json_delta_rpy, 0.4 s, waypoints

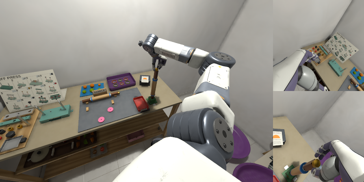R 422 -648 357, 0 0 -100, -15 -99 0, 31, tips 15 24 125, 24 69 125, 6 70 126, -10 40 66, -21 39 59. L 541 296 466, 39 -71 -58, -79 -58 18, 96, tips 15 12 123, 21 -106 124, 4 -106 125, -13 -107 122, -28 -104 102. Base. Head -49 42. Camera 105 -63 724, 49 -56 -67, -75 -66 0

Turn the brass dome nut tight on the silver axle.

{"right": {"position": {"x": -0.9, "y": -0.8, "z": 0.0}, "rotation": {"roll": 0.3, "pitch": -0.3, "yaw": 21.4}, "grip": 0.33, "thumb": {"thumb_x": 0.2, "thumb_y": 0.2, "thumb_z": 0.0}, "index": {"index_x": -0.6, "index_y": -0.4, "index_z": -0.6}, "middle": {"middle_x": 0.0, "middle_y": -0.1, "middle_z": 0.0}, "ring": {"ring_x": 0.0, "ring_y": 0.0, "ring_z": 0.1}, "little": {"little_x": 0.2, "little_y": 0.0, "little_z": 0.1}}, "left": {"position": {"x": -0.4, "y": 0.2, "z": 0.1}}}
